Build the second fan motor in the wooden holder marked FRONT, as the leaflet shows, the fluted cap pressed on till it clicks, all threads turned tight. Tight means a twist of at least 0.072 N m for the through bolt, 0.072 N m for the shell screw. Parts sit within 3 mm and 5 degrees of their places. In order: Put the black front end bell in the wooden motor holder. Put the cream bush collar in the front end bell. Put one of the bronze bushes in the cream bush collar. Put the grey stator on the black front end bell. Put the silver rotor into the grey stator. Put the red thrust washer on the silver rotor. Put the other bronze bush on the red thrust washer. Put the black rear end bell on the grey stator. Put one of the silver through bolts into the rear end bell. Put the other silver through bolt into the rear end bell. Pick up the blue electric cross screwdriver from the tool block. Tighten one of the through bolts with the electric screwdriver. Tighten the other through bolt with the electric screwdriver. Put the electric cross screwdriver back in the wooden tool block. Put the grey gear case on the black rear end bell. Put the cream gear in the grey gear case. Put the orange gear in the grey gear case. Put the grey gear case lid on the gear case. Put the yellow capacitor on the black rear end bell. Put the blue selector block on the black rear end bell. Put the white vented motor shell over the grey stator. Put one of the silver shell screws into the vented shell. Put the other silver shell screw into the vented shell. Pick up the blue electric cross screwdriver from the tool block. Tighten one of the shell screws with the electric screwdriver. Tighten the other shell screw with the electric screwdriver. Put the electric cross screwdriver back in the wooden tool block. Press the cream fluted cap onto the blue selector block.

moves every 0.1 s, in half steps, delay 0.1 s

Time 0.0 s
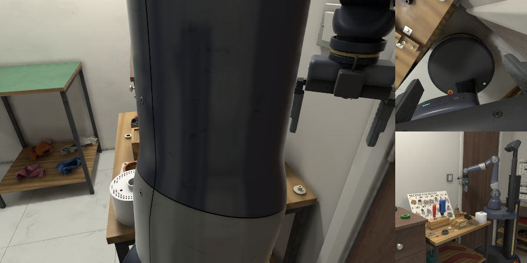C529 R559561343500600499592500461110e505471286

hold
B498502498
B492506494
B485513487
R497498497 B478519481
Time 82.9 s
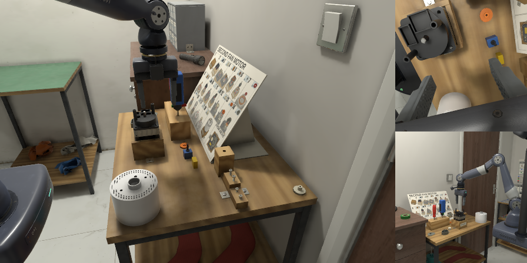C529 R476577410499600500598501522074e414480365

R602532426500502498500
R604534425
R602538426
R597542429
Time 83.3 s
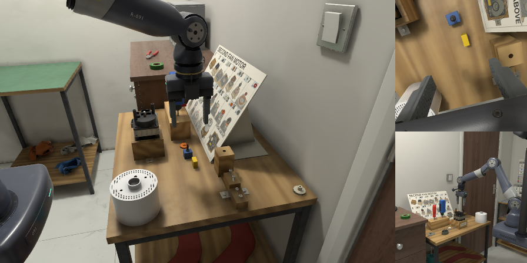C529 R498584394499600500598501521074e428486363

R594546434
R587552439502500498500
R567552452
R540546468
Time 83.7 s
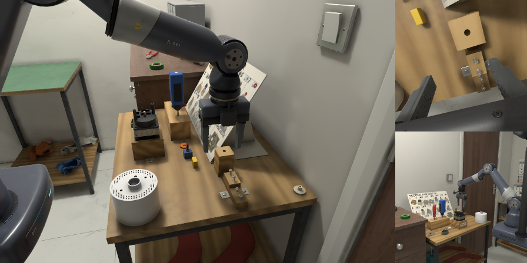C529 R518595381499600500598501521074e444496360

R517532486
R503516495
hold
R498498500
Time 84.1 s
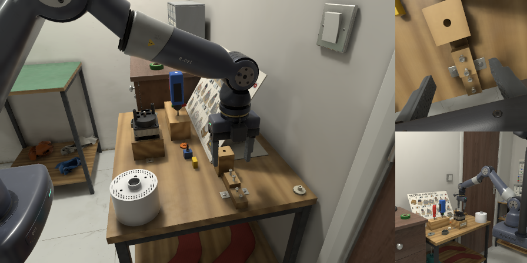C529 R521601378500600500598500521074e449502358

hold
R500500500500502500460
R500504498500502500460
R502508498500500500460
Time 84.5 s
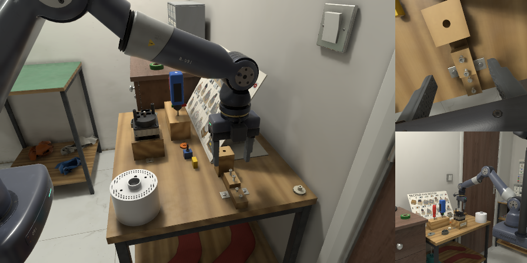C529 R522601378500600500598500520070e449502359

R502514498500500498460
R502518498
R500522500500500500500
R500524500
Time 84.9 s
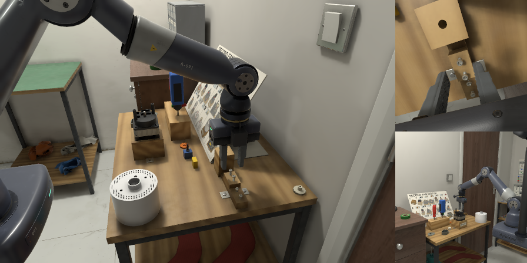C529 R522604378500600500598500520030e451503359

R500522498
R498516498
R498512498
R498506498
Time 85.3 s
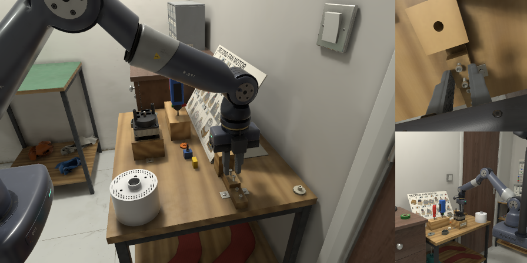C529 R522609378500600500598500520021e452505359

R500502498
hold
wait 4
R496498501
hold
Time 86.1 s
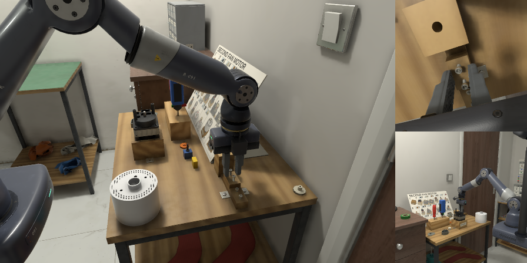C529 R522610378500600500598500520021e453506359

R498498498
hold
hold
R498498498500500500479
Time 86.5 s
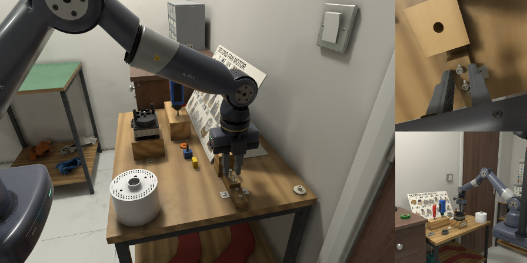C529 R522610378500600500598500520021e453506360

hold
hold
hold
R500492500
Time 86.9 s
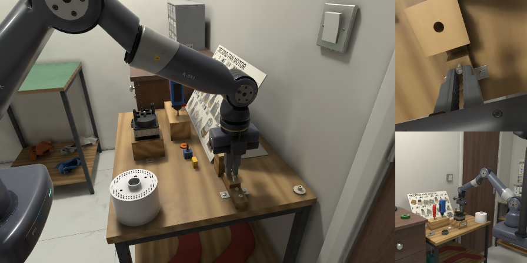C529 R522610378500600500598500520008e453506360

R500478500
R496456499
R492428500500502500500
R481412506500508500500
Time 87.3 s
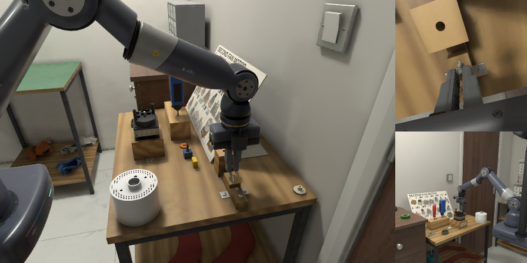C529 R522605378500600500598500520008e451504359

R461408517500514500500
R437412529500518500500
R415424540500524502500
R400436547500528502500
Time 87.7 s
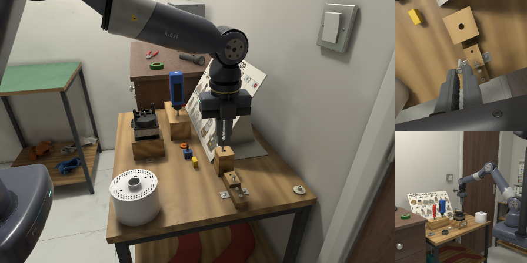C529 R514586382501600500599499511008e440493359

R391448551500530502500
R385456553500530502500
R385464553500530502500
R383470555500530502500
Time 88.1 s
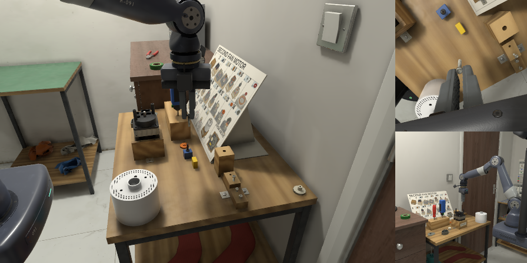C529 R492574393500600500599499489008e422481359

R381474555500530502500
R387480552500526502500
R398490548500520502500
R415502540500514502500
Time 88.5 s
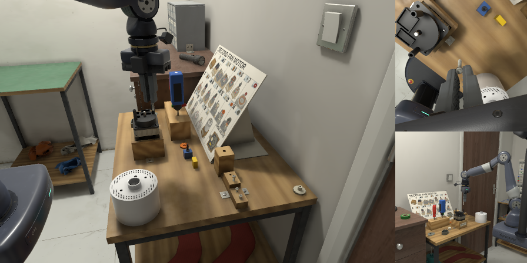C529 R467569405501600499595499468008e406475358

R443516527500510502500
R470534513
R489556505
R498566500
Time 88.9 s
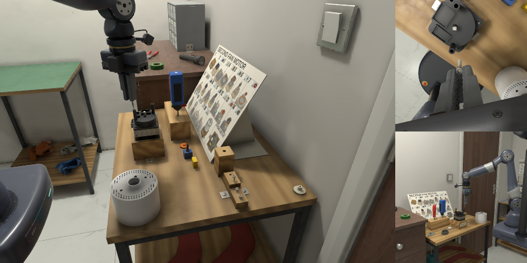C529 R454572411500600499592500461008e401474358

R502558500
R502538498
R500518498
hold
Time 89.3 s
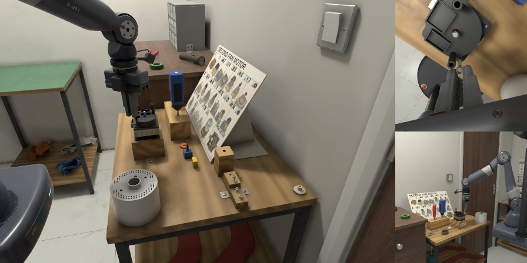C529 R454584411499600499592500461008e405476363

hold
hold
R500502498
R497506497
R497508497
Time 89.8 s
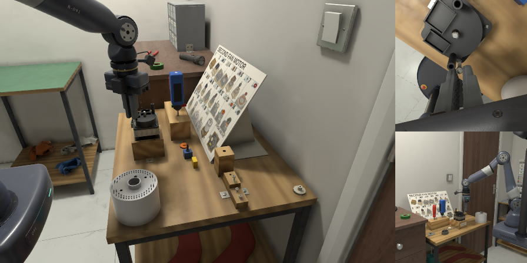C529 R454585411500600499592500461008e406477363

R500506498500500502500
R500506498
R500506498
R500506498
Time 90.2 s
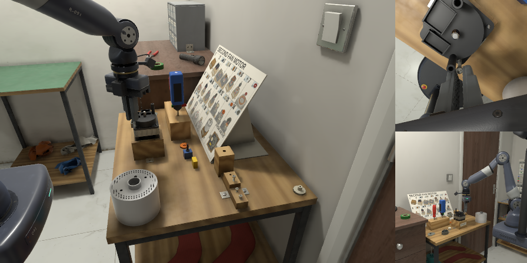C529 R454587411499600499592501461008e406477364

R500508498
R500510498
R500510498
R500498498
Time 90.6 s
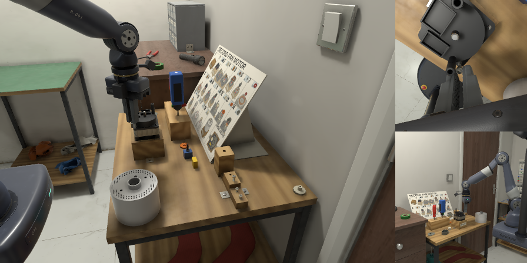C529 R454588411499600499592501461008e407477364

hold
hold
R500500498
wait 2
R500500498
R498504498
R497510497
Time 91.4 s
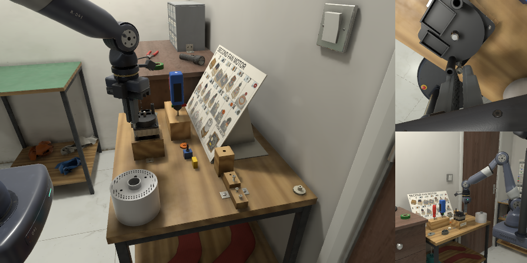C529 R454588411499600499592501461008e407477364

R500500498
hold
R500500498
hold
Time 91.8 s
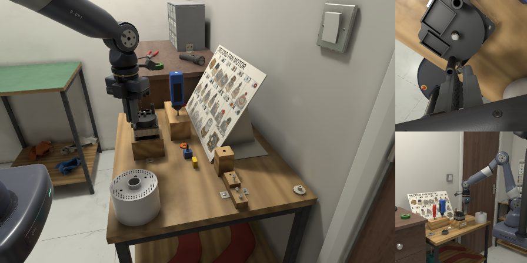C529 R454588411499600499592501461008e407477364

hold
hold
hold
R498500498
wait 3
R499500496
hold
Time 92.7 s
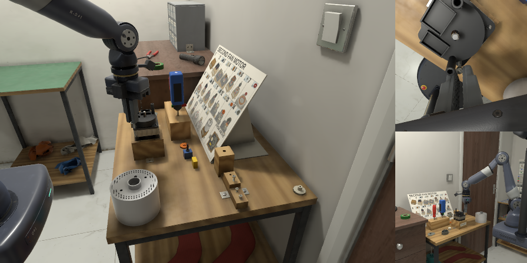C529 R454588411499600499592501461008e407477364

hold
R500500498
hold
R500500500
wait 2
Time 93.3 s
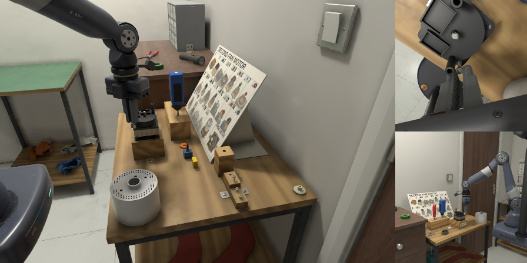C529 R454588411499600499592501461008e407477364

hold
R500502498
R500506498
R500510498
R500514498
R499498496
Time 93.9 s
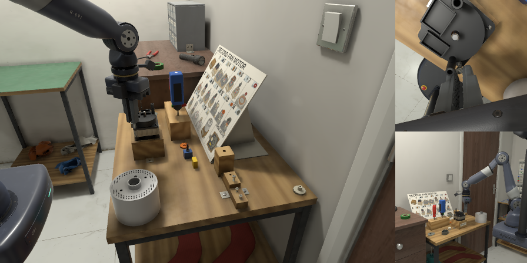C529 R454588411499600500592501461008e407477364

hold
R500498498
hold
hold
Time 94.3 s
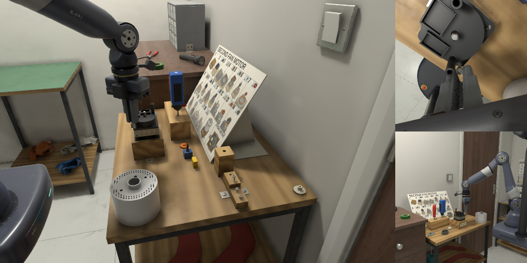C529 R454588411499600499592501461008e407477364

hold
R498500498
hold
R497500497
R497500497500500500500
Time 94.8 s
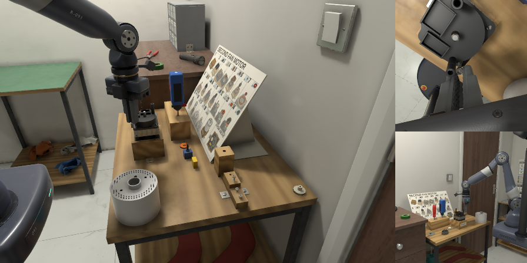C529 R454589411499600499592501461008e407477364

R497500497
R499500496
hold
hold
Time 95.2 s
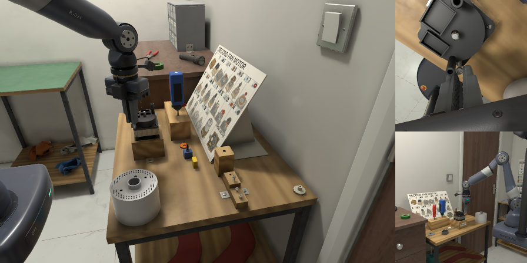C529 R453589411499600499592500461008e407477364

R502500498
hold
R500500500
hold
hold
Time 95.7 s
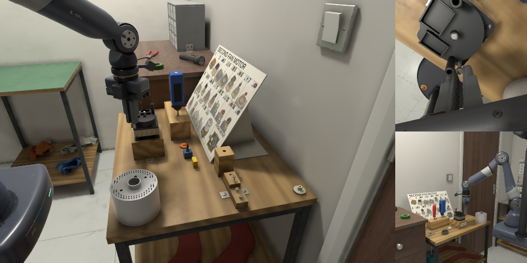C529 R454589411499600499592501461008e407477364

hold
R500504498
R500508498
R500512498
R500500498
hold
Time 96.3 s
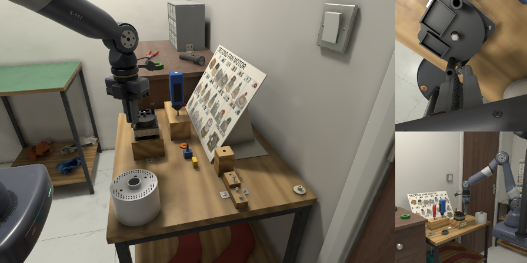C529 R454589411500600500592500461008e407477365

hold
hold
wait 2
R497496497
R497494497
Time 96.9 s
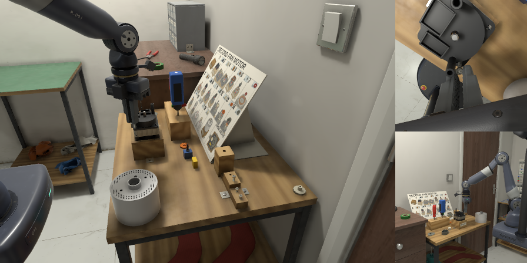C529 R454589411499600499592500461008e407477365

R500494498
R500494498
hold
hold
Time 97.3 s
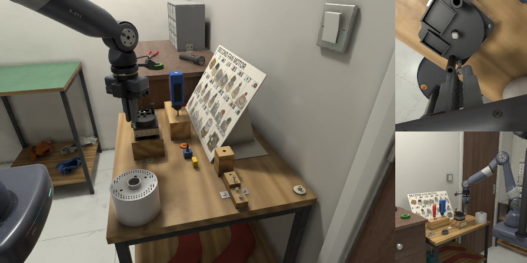C529 R453588411499600499592501461008e407477364

hold
hold
hold
R500500498
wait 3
R502502498
R502506498
R500510498500500502500
R500510498
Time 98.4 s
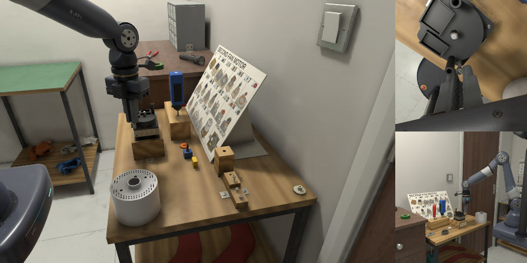C529 R454588411499600499592501461008e407477364

R500514498
R500500498500500500500
hold
hold
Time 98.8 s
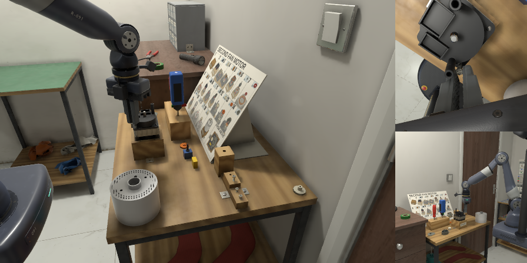C529 R454589411499600500592501461008e407477365

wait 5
R498500498
hold
hold
R497498497
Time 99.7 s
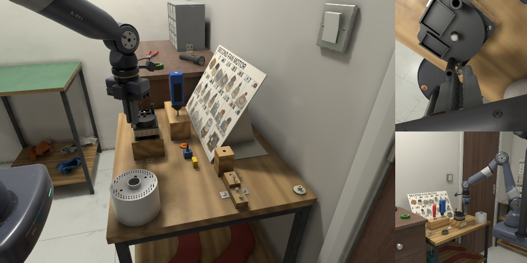C529 R454589411499600500592501461008e407477365

hold
R499500496
R501500496
hold
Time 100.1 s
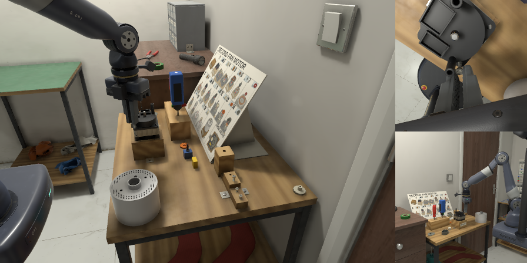C529 R454589411499600500592501461008e407477364

R502500498
R502500500
hold
R500500500
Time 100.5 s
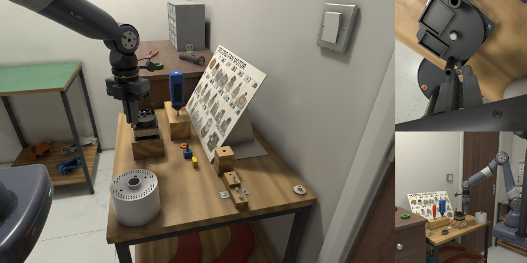C529 R454589411498600500592501461008e408477365

R498500498
R498504498
R500508498
R500510498
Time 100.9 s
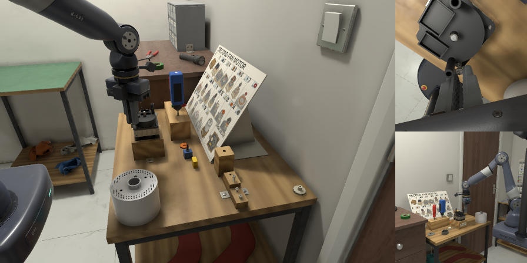C529 R454590411499600500592501461008e408478365

R500510498
R500510498
R500510498
R500508498
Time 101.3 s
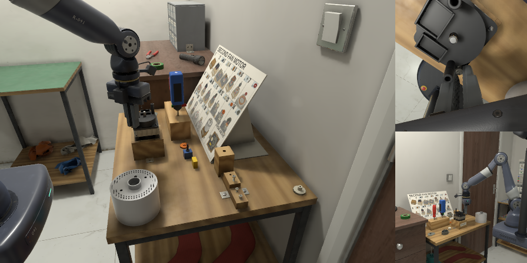C529 R454592411499600500592501461008e409478366

R500506498
R500504498
R500502498
hold
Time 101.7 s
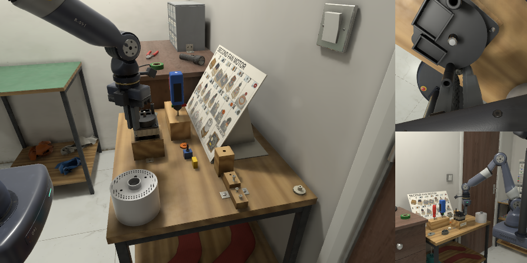C529 R454594411498600500592501461008e409479367

R500500498
hold
hold
R500498498500500500513
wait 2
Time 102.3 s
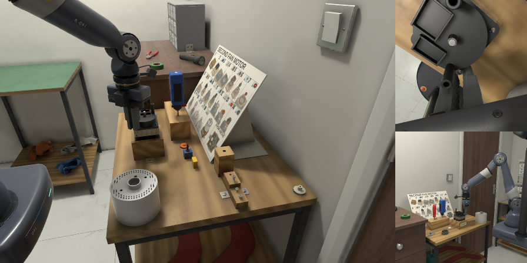C529 R454594411498600500592501461012e410479367

hold
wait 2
R500498498
R498484498
R498466498
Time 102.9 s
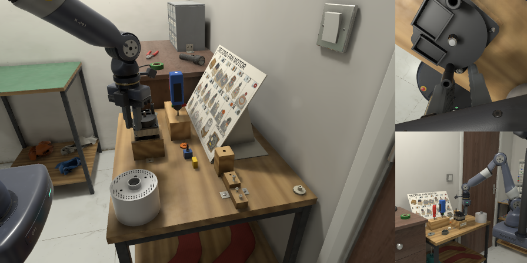C529 R454593411498600499592501461021e410479367

R499442496
R501426496
R505432495
R512452491500502500500
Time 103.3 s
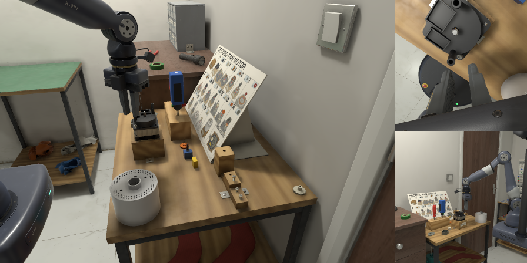C529 R454580411499600500592501461021e405476362

R536474480498506502500
R566488467498508502500
R592506453497512503500
R608516443497518503500
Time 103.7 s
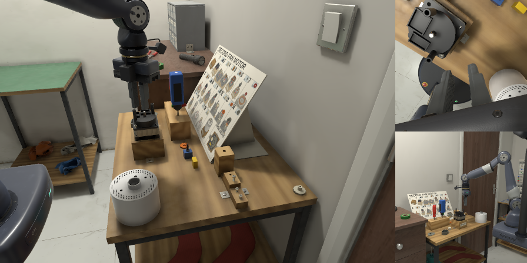C529 R464576406497600499590502457021e406476360

R617526439495522503500
R615530439494522501500
R615534439492522502500
R614534440492524502500
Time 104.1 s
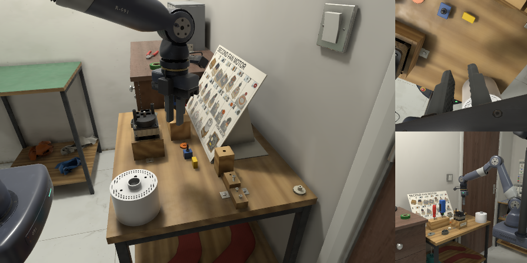C529 R489581393494600496582503443021e423482361

R612538440494524501500
R610542442494522501500
R603550446494518501500
R590554453496514501500
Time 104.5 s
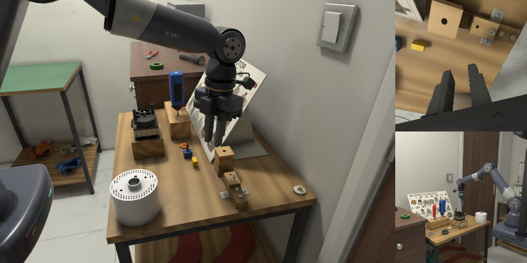C529 R513590380490599492571501430021e442495361

R558548468498510498500
R531540483498506498500
R511522493
R502506500
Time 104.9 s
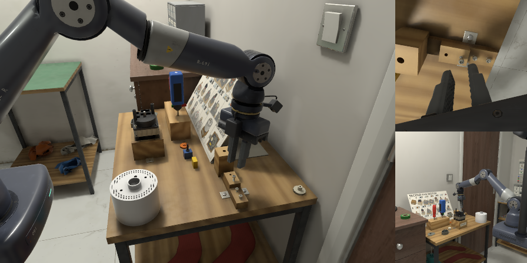C529 R524600374489599491566501425021e455508360

hold
hold
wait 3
R498498500
hold
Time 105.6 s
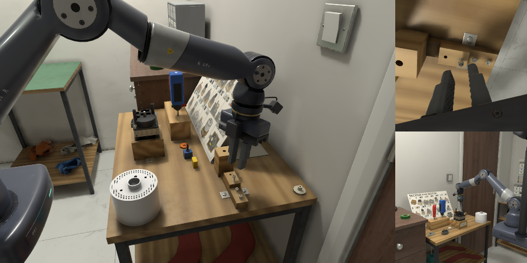C529 R524600374490599491567500425021e455509360

hold
hold
R498508498
R498520498
R500532500
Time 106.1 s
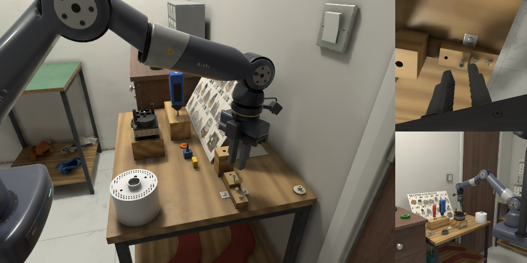C529 R524602374490599491567500425021e455509360

R500536500
R498532498
R498522498
R500510498
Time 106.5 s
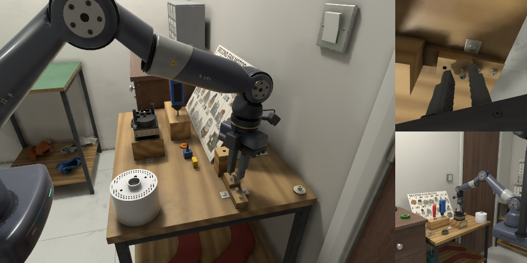C529 R524609374489599491567500425021e457512361

hold
hold
hold
R498498500500500500479
hold
